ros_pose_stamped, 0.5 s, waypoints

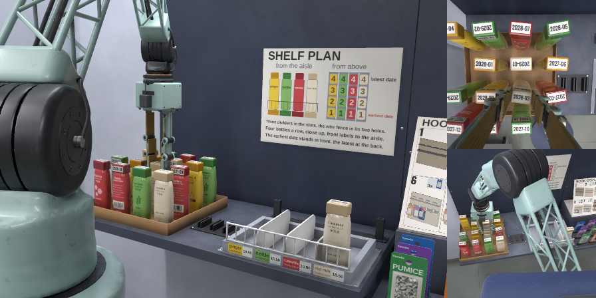R 720 346 167, 0 0 -100, -14 -99 0, 49. Base. Camera -309 -500 453, 84 51 -18, 52 -86 2
pose: {position: {x: 0.7201, y: 0.3460, z: 0.1672}, orientation: {x: -0.997, y: 0.072, z: 0.002, w: 0.001}}
gripper: {position: 0.0486}
base: {forward: 0.0000, left: 0.0000, turn_left: 0.000}

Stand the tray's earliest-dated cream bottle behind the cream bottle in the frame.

pose: {position: {x: 0.7203, y: 0.3460, z: 0.2045}, orientation: {x: -0.998, y: 0.068, z: 0.001, w: 0.000}}
gripper: {position: 0.0422}
base: {forward: 0.0003, left: 0.0000, turn_left: 0.000}
